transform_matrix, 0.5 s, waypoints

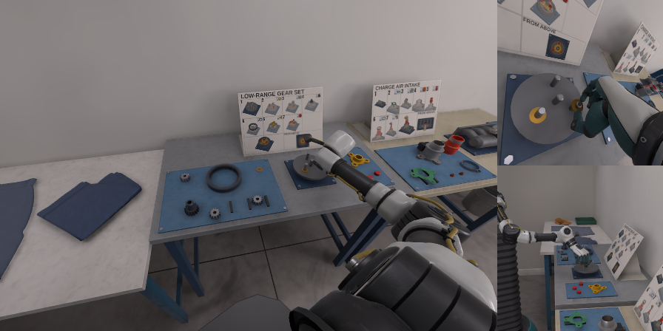R 408 -656 59, 5 -1 -100, 52 -85 4, 12, tips 18 27 107, 18 64 109, 6 44 68, -10 41 61, -22 40 54. Base. Head -33 43. Camera 65 -52 640, 61 -39 -69, -54 -84 0
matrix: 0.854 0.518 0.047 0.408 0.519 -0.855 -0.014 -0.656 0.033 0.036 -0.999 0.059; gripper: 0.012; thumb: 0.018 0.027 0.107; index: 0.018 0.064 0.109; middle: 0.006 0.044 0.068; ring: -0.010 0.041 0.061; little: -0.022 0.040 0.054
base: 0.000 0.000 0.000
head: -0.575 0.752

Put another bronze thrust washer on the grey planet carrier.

matrix: 0.854 0.518 0.047 0.409 0.519 -0.854 -0.015 -0.655 0.032 0.037 -0.999 0.034; gripper: 0.000; thumb: 0.018 0.030 0.106; index: 0.018 0.061 0.107; ring: -0.010 0.041 0.060; little: -0.021 0.040 0.054
